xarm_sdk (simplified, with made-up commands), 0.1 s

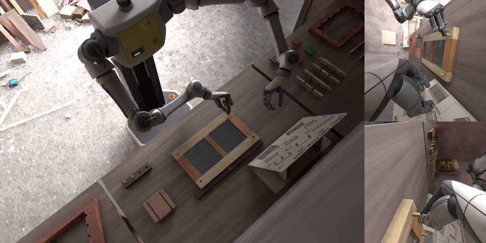R 547 195 58, 79 -6 -61, 14 99 9, 0, tips 17 42 135, 19 52 135, 7 47 70, -11 45 61. L 717 335 175, 66 -24 -71, 34 94 0, 30, tips 15 -27 134, 25 -73 135, 6 -74 135, -11 -74 131. Base. Camera 1029 -380 1388, -40 23 -89, 62 78 -8
right.set_servo_cartesian([546.8, 195.0, 58.0, 171.7, 51.8, 165.4])
right.set_gripper_position(0)
right.move_thumb(17.1, 41.9, 134.8)
right.move_index(18.5, 51.8, 134.5)
right.move_middle(6.7, 47.0, 70.1)
right.move_ring(-10.6, 45.3, 61.4)
left.set_servo_cartesian([717.4, 335.0, 175.0, -179.9, 44.8, 160.4])
left.set_gripper_position(249)
left.move_thumb(14.7, -27.2, 133.9)
left.move_index(24.8, -73.5, 135.3)
left.move_middle(6.1, -74.1, 135.2)
left.move_ring(-11.2, -74.5, 131.4)
base.move(0.0, 0.0, 0.0)

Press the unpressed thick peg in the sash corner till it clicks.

right.set_servo_cartesian([548.4, 194.0, 48.7, 172.7, 51.0, 166.0])
right.move_thumb(22.0, 78.6, 116.7)
right.move_index(25.5, 20.1, 115.6)
right.move_middle(6.6, 48.0, 68.1)
right.move_ring(-11.6, 46.3, 60.4)
left.set_servo_cartesian([718.7, 335.9, 174.6, -179.9, 44.8, 160.4])
left.set_gripper_position(252)
left.move_thumb(14.4, -26.5, 134.1)
left.move_index(24.7, -73.0, 135.5)
left.move_middle(6.1, -74.0, 135.2)
left.move_ring(-11.3, -74.7, 131.4)
base.move(0.1, 0.1, 0.0)
